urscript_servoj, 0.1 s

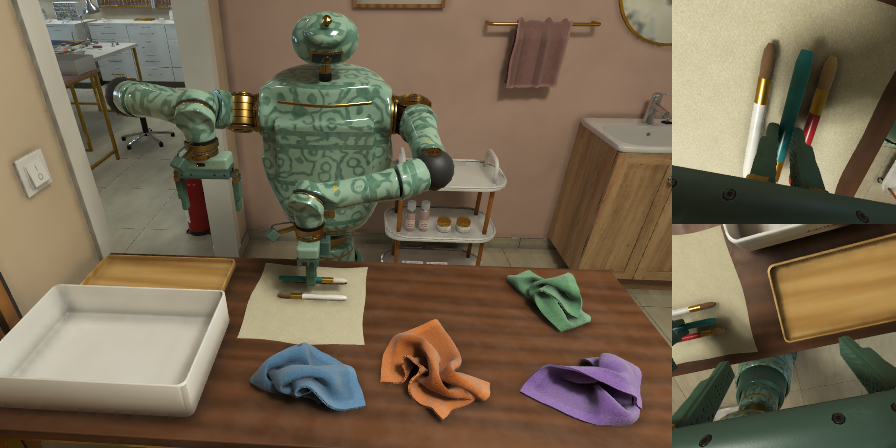R joints 126 50 -104 110 145 -111 95, 450 -229 219, -1 1 -100, 0 -100 -1, 110. L joints 94 10 -97 87 117 -99 17, 476 -6 41, -1 0 -100, -100 1 1, 13. Torso joints 298. Base. Camera 1302 100 686, -86 -5 -51, -6 100 0
servoj([2.2004, 0.8678, -1.8082, 1.9227, 2.5373, -1.9384, 1.6514]) # right
rq_move(0) # right
servoj([1.6486, 0.1678, -1.6868, 1.5111, 2.0415, -1.7346, 0.3054]) # left
rq_move(225) # left
set_torso([0.298])
set_base([0.000, 0.000, 0.0000])

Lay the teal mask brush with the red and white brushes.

servoj([1.6257, 0.1649, -1.6921, 1.5049, 2.0087, -1.7156, 0.3006]) # left
rq_move(234) # left
